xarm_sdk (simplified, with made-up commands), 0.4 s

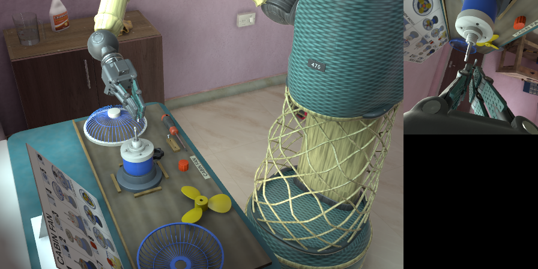R 755 -214 224, 27 88 -40, -95 30 0, 7. Camera 1384 551 864, -61 -53 -59, -66 75 2
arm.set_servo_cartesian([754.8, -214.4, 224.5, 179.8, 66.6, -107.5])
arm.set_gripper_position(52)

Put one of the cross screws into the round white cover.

arm.set_servo_cartesian([764.2, -231.8, 176.0, 178.2, 80.1, -114.5])
arm.set_gripper_position(2)
